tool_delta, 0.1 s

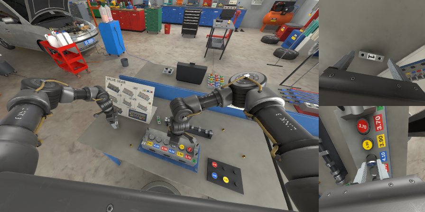R 89 615 256, 1 100 0, -33 0 -94, 30. L -343 698 455, 0 100 0, -27 0 96, 96. Base. Camera 737, 0 75 66, 100 0 0

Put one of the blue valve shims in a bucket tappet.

R500499504500499500498 L499500500 B500500500
